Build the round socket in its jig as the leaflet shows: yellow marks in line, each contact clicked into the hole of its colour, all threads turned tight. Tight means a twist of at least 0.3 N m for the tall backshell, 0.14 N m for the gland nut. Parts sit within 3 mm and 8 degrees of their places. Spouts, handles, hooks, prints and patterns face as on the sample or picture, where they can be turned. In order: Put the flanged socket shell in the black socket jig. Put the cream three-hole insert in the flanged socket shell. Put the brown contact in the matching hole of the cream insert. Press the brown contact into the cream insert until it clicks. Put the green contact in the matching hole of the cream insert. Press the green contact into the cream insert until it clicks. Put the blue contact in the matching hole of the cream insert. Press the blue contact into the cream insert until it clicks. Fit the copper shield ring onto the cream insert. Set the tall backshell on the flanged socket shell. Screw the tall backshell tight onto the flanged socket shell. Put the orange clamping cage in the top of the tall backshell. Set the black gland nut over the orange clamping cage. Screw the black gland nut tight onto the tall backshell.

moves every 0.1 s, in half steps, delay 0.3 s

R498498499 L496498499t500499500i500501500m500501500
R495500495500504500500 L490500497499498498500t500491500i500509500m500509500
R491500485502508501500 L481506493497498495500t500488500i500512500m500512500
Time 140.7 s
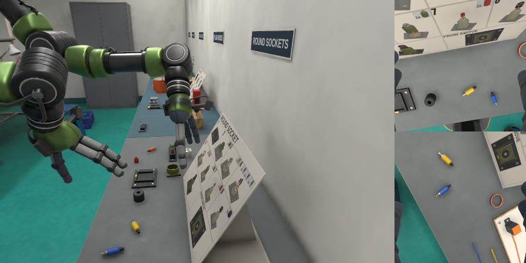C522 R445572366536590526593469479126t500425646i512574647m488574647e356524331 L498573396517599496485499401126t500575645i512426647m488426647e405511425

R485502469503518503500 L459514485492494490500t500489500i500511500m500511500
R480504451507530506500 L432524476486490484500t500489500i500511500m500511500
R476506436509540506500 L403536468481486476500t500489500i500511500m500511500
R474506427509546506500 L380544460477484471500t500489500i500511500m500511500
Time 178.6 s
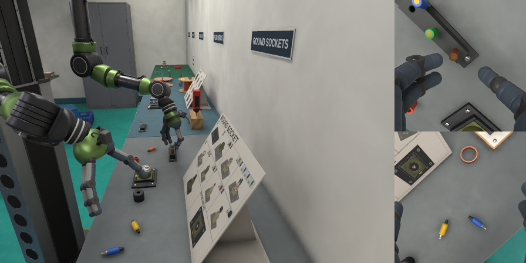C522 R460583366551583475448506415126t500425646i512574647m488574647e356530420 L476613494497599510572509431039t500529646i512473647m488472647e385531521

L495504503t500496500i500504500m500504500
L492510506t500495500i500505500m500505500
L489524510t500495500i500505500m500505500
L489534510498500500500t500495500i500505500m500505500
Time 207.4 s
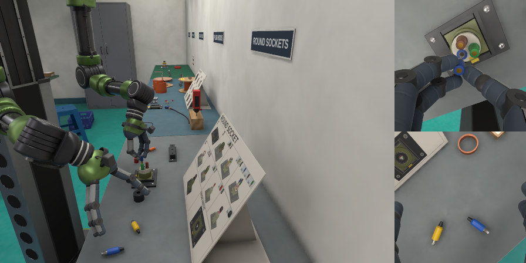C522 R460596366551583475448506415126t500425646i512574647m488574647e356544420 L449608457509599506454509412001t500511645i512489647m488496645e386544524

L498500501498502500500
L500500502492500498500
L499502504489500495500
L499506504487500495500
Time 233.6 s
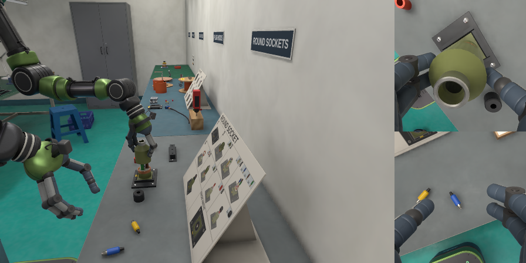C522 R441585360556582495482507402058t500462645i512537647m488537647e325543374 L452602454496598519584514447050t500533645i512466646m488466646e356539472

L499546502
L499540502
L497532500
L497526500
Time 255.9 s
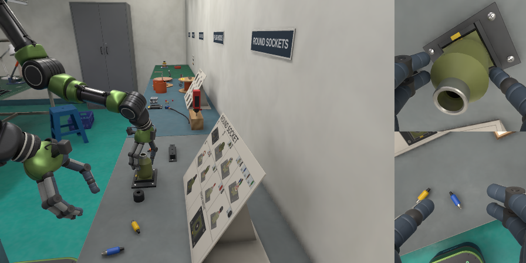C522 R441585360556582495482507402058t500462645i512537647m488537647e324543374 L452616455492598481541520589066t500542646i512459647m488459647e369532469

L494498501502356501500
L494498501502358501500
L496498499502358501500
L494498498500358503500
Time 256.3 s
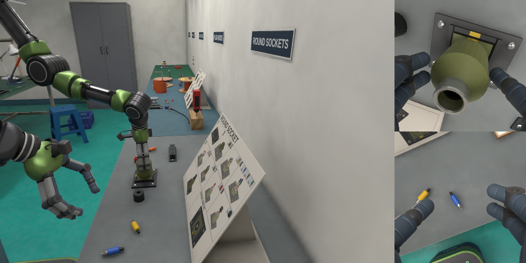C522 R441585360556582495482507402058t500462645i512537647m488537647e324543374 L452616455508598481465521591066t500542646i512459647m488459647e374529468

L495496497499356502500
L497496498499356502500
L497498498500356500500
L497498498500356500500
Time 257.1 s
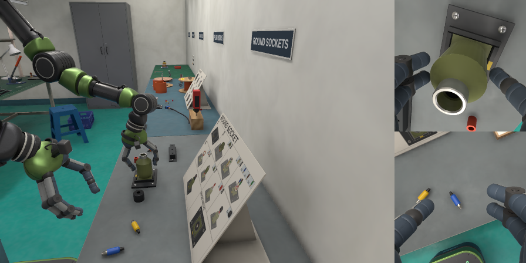C522 R441585360556582495482507402058t500462645i512537647m488537647e324543374 L452616454519598508409521465066t500542646i512459647m488459647e378527470

L501498498498358499500
L500498500498358499500
L502498501498356499500
L502498501498356499500
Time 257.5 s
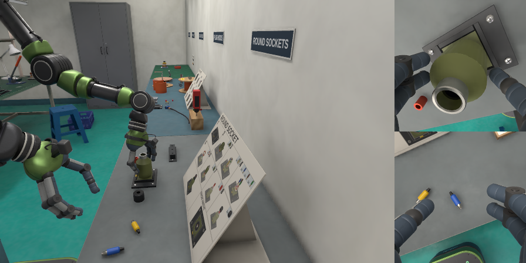C522 R441585360556582495482507402058t500462645i512537647m488537647e324543374 L452615454506598520470520407066t500542646i512459647m488459647e372531472

L502498501498356499500
L502498501498360499500
L500498500498378499500
L500498500500400497500
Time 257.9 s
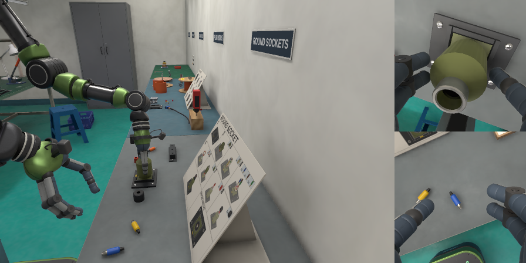C522 R441585360556582495482507402058t500462645i512537647m488537647e324543374 L452615454492598519536520409066t500542646i512459647m488459647e368533472

L500498500500434497500
L500498500
hold
hold
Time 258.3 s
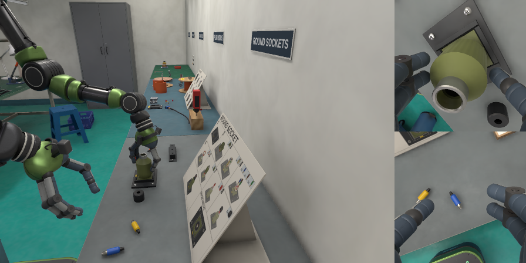C522 R441585360556582495482507402058t500462645i512537647m488537647e324543374 L453615454482598508589520458066t500542646i512459647m488459647e365535472

hold
hold
L497500500t500495500i500505500m500505500
L497502500
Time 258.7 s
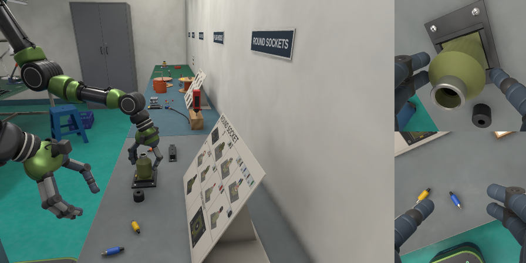C522 R441585360556582495482507402058t500462645i512537647m488537647e324543374 L453615454482598506593519467066t500542646i512459647m488459647e364535472

Lt500495500i500505500m500505500
Lt500495500i500505500m500505500
L497498500t500495500i500505500m500505500
L497498500500504500500t500499500i500501500m500501500
L498498499500524500500t500491498i500507499m500507499
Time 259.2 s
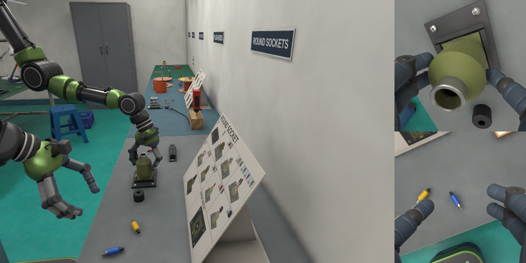C522 R441585360556582495482507402058t500462645i512537647m488537647e324543374 L453616454482598506592519467055t500536646i512464647m488464647e365535472

L498498499500548500500t500482495i500514497m500514497
L497498498500582500500t500475492i500519495m500519495
L497498498500610500500t500477493i500519496
L495498497500628500500t500476493i500520495m500520495
L494496498500636500500i500520496m500520496
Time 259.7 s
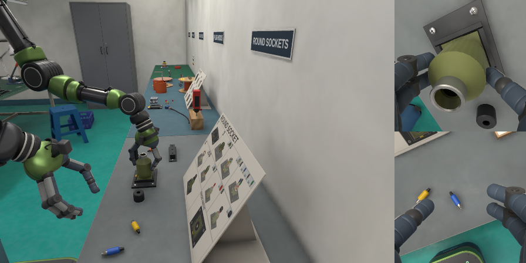C522 R441585360556582495482507402058t500462645i512537647m488537647e324544374 L453616454482598509587520454052t500534645i512465646m488466647e365535472

L494496498500638500500
L496498499499640502500
L494498501499640502500
L496498502499640502500
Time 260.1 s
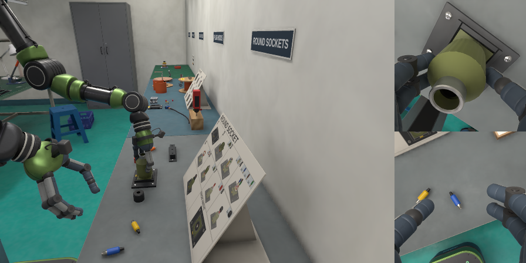C522 R441585360556582495482507402058t500462645i512537647m488537647e324543374 L452616454492598519539520410051t500533645i512466646m488466646e368533472

L496496502500638500500
L496496502500638500500
L498498503500638500500
L498498503500640500500
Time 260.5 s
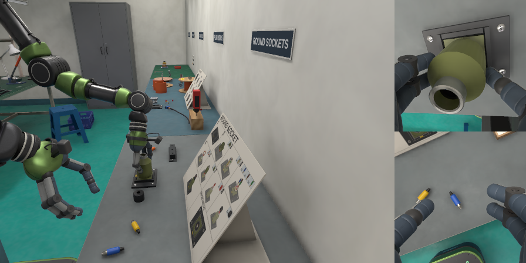C522 R441585360556582495482507402058t500462645i512537647m488537647e324543374 L452616454505598520474520405051t500533645i512466646m488466647e372531472

L499496504502640501500
L499498504502640501500
L499498504502638501500
L501498506503638500500
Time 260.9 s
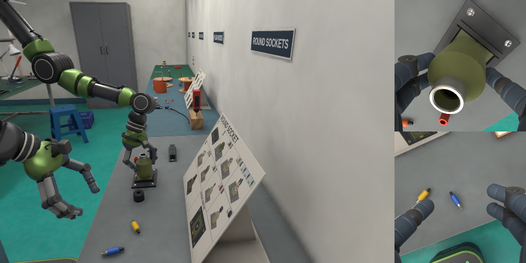C522 R441585360556582495482507402058t500462645i512537647m488537647e324543374 L452616454517598510417520449051t500533645i512466646m488466647e377528471

L501500506501640498500
L502500504501638498500
L500500503503622500500
L502500501503600500500
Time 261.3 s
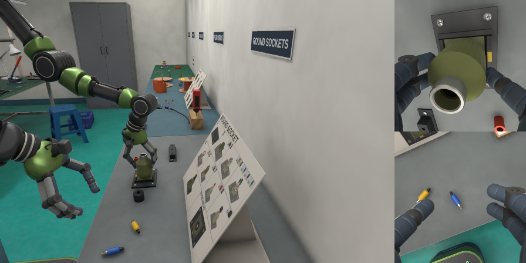C522 R441585360556582495482507402058t500462645i512537647m488537647e324543374 L452616455519598494406520529051t500534645i512466646m488466647e378526468

L502500501503572500500
L500500500501550498500
L500500500500536497500
L500500500500530497500
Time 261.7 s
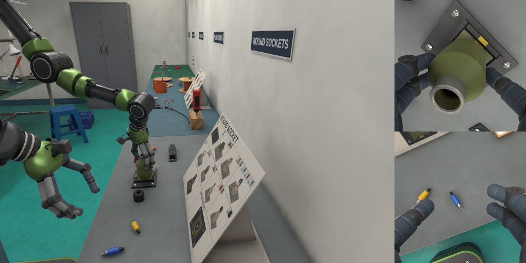C522 R441585360556582495482507402058t500462645i512537647m488537647e324543374 L452616455511598484442519579051t500534645i512466646m488466647e377527467

L501500498501528498500
L501500498502528497500
L501500498502524497500
L500500497500518497500
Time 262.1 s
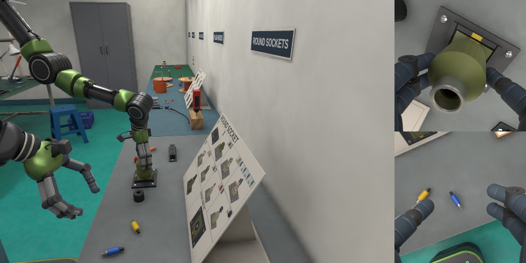C522 R441585360556582495482507402058t500462645i512537647m488537647e324543374 L452616455508598482457520588051t500534645i512466646m488466647e376528468

L500500497500514497500
L500500500500512497500
L500500500501512498500
L498500499501512498500
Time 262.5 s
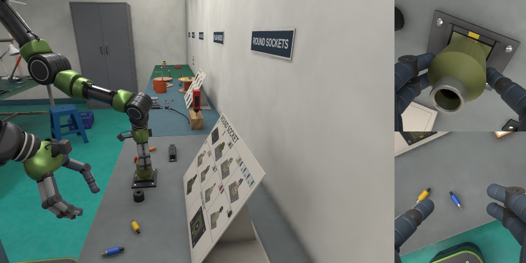C522 R441585360556582495482507402058t500462645i512537647m488537647e324543374 L452616455506598481468519593051t500534645i512466646m488466647e375529467

L500500497501514498500
L500500497500512497500
L497498500500498500500
hold
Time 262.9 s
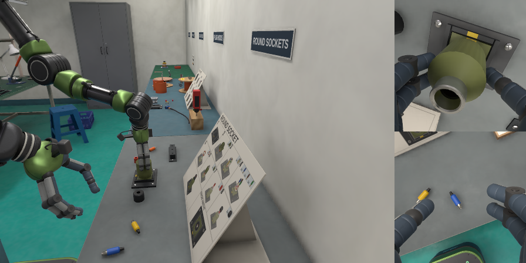C522 R441585360556582495482507402058t500462645i512537647m488537647e324543374 L452616455505598481472519594051t500534645i512466646m488466647e375529467

hold
hold
hold
L497498500501506498500
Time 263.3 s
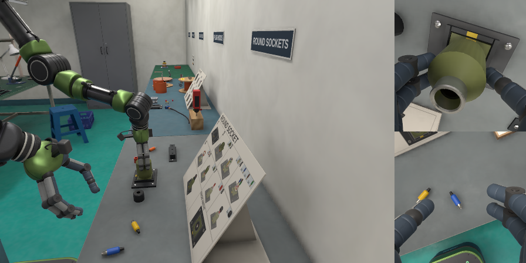C522 R441585360556582495482507402058t500462645i512537647m488537647e324543374 L452616455505598481472519594051t500534645i512466647m488466647e375529467

L499498502501508498500
L499498502501512498500
L499500502500514500500
L499498502498514499500
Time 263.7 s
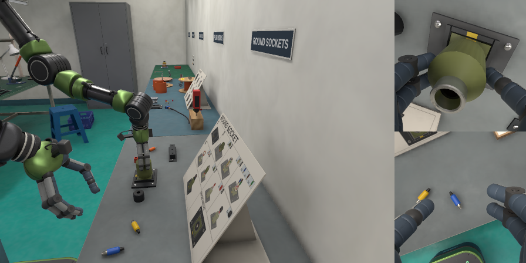C522 R441585360556582495482507402058t500462645i512537647m488537647e324543374 L452616455504598482473519594051t500534645i512466647m488466647e375529467

L499498502500514500500
L499498502501514498500
hold
L497500500501510498500
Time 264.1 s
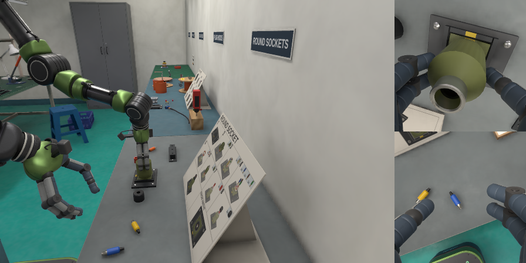C522 R441585360556582495482507402058t500462645i512537647m488537647e324543374 L452616455503598481478519596051t500534645i512466647m488466647e374529467

hold
L497500500498508499500
L497498500500500500500
hold
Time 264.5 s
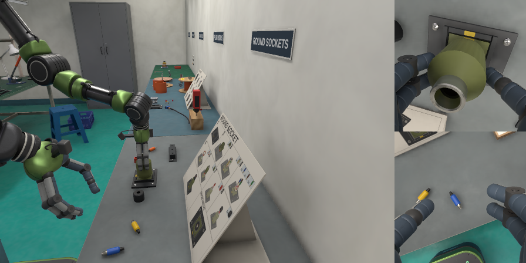C522 R441585360556582495482507402058t500462645i512537647m488537647e324543374 L452616455503598481482519597051t500534645i512465647m488467647e374529467

Lt500477494i500521495m500519495
hold
hold
Lt500485497i500514497m500513497
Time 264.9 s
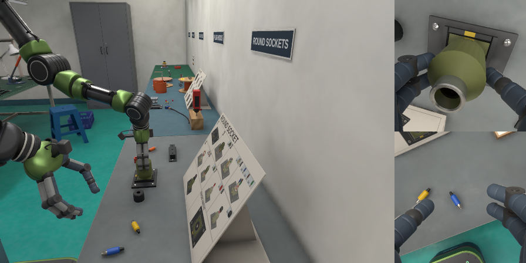C522 R441585360556582495482507402058t500462645i512537647m488537647e324543374 L452616455503598481480519596051t500534645i512465647m488466647e374529467

Lt500496500i500503500m500503500
Lt500501500i500499500m500499500
Lt500502500i500498500m500498500
Lt500503500i500497500m500497500
Lt500505500i500495500m500494500
Lt500505500m500494500
Li500497500
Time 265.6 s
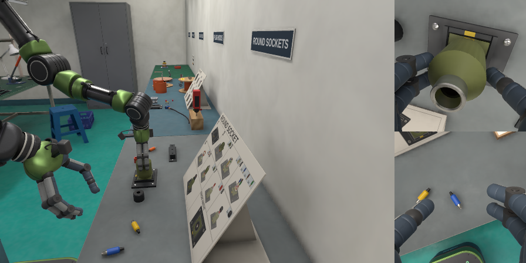C522 R441585360556582495482507402058t500462645i512537647m488537647e324543374 L452616455503598482481519596056t500536645i512463647m488465646e374529467

Li500499500m500498500
hold
L499498502500492500500
L497498500500472500500
L496498499500444500500
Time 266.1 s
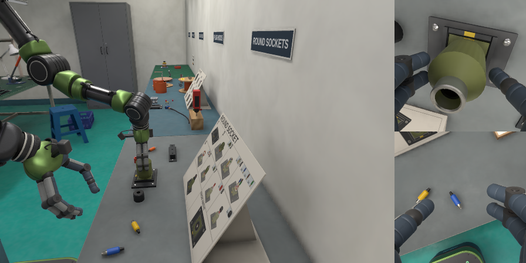C522 R441585360556582495482507402058t500462645i512537647m488537647e324543374 L452616455503598482482519597066t500541645i512459647m488459646e374529467

L494498498500410500500
L494498498500384500500
L494498498500368500500
L494498498500362500500
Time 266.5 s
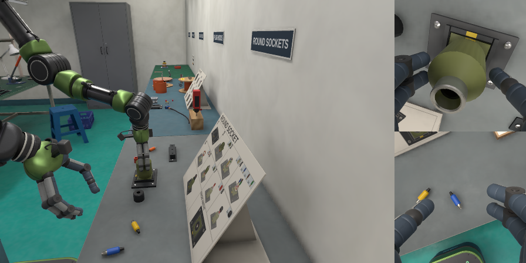C522 R441585360556582495482507402058t500462645i512537647m488537647e324543374 L452616455506598482465519592066t500541645i512459647m488459647e376528467

L495498497500360500500
L495498497499360502500
L495498497499360502500
L497498498499366502500
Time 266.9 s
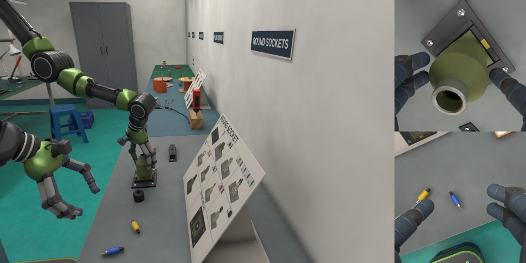C522 R441585360556582495482507402058t500462645i512537647m488537647e324543374 L452616455516598489419519555066t500541645i512459647m488459647e378526468

L497498498499384502500
L497496498499408502500
L498488499500442500500
L497478500
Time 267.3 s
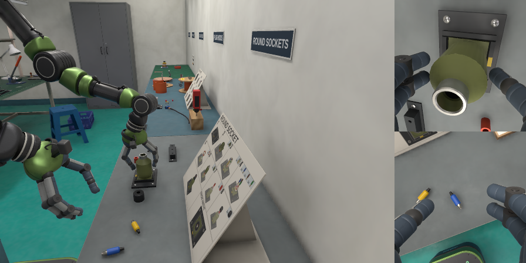C522 R441585360556582495482507402058t500462645i512537647m488537647e324543374 L452616454519598503403519484066t500541645i512459647m488459647e378526470

L497464500
L496454502
L497454500
L497464500
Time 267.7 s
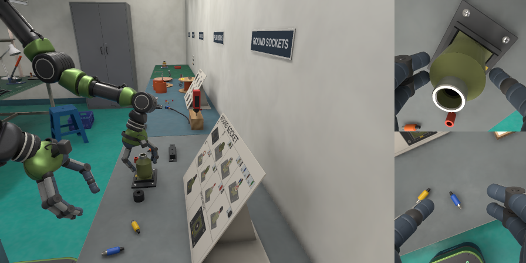C522 R441585360556582495482507402058t500462645i512537647m488537647e324543374 L452614454516598510418519446066t500541645i512459647m488459647e376528471

hold
hold
hold
hold
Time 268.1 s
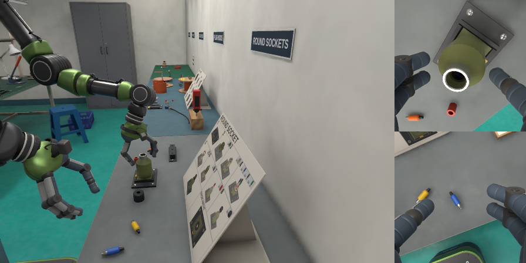C522 R441585360556582495482507402058t500462645i512537647m488537647e324543374 L451608454516598510418519446066t500541645i512459647m488459647e373530471

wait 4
L498488503t500494501i500506500m500506500
L493478510499496502500t500488501i500512500m500512500
L483468532498490503500t500489500m500512500
L470468560495480507500t500494499i500505499m500505500
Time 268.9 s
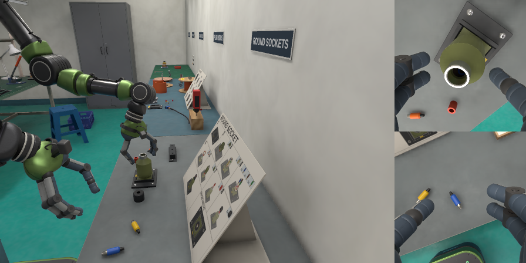C522 R441585360556582495482507402058t500462645i512537647m488537647e324543374 L452607454516598510418519446066t500541645i512459647m488459647e373530471

L456484591493470510500t500498500i500503500m500502500
L444506615491462513500t500494499i500505499m500504499
L439532626489458512500t500487497i500510498m500510498
L440552624489458512500t500497500i500502500m500503500
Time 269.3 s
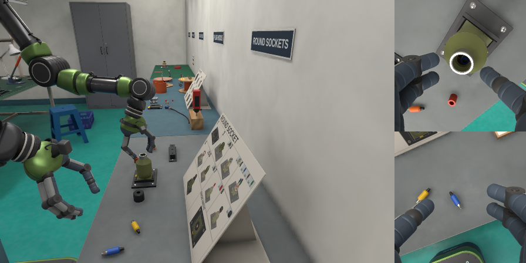C522 R441585360556582495482507402058t500462645i512537647m488537647e324543374 L450603458514598510420517442044t500531645i512469647m488469647e371532473

L449566608490464510500t500505501i500498501m500499501
L458572585493472507500t500508502m500496501
L471562555495482504500
L481550531
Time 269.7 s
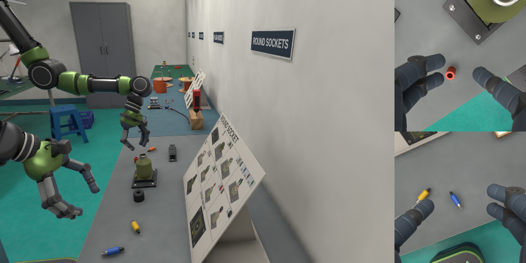C522 R441585360556582495482507402058t500462645i512537647m488537647e324543374 L441606476506600506434509426029t500522644i512476645m488475645e364535481

L491530513
L497514505500498500500
hold
hold
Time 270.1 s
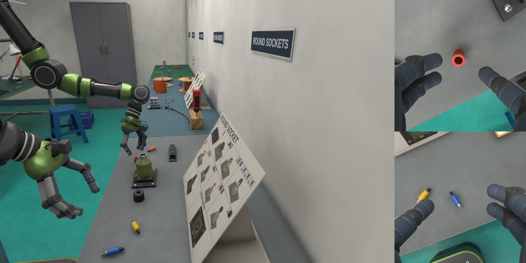C522 R441585360556582495482507402058t500462645i512537647m488537647e324543374 L435618488502600503443503418041t500530646i512472647m488472647e363536486

hold
L498504499t500495500i500505500m500504500
L498512499m500505500
L498526499t500495500i500505500m500505500
L498536499t500495500i500505500m500505500
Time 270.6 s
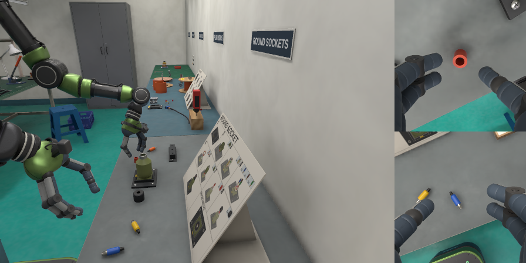C522 R441585360556582495482507402058t500462645i512537647m488537647e324543374 L435619488502600503444503417041t500530646i512472647m488472647e363535486

L498536499t500495500i500505500m500505500
L498528499t500495500i500506500m500505500
L500516500t500495500i500506500m500505500
Lt500495500i500506500m500505500
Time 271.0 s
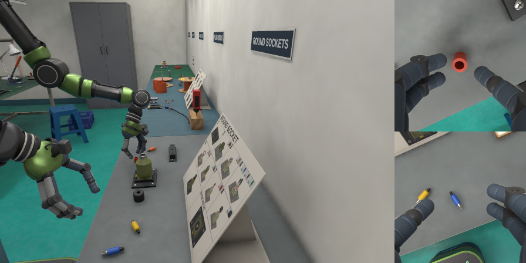C522 R441585360556582495482507402058t500462645i512537647m488537647e324543374 L435622488502600503444503417030t500524646i512478647m488477647e365535487

Lt500495500i500506500m500505500
Lt500495500i500506500m500505500
Lt500495500i500506500m500505500
Lt500499500i500501500m500505500
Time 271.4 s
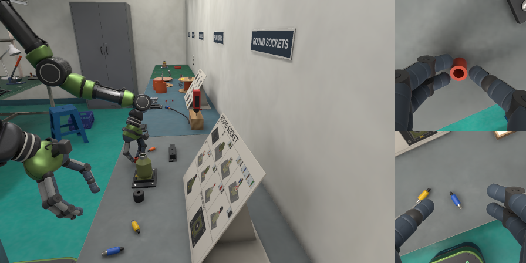C522 R441585360556582495482507402058t500462645i512537647m488537647e324543374 L436626488502600503444503417016t500517646i512485647m488483647e367534487

Lt500497499i500503499m500501500
Lt500494497i500505497m500503498
Li500505498
L497498500t500495498i500504498
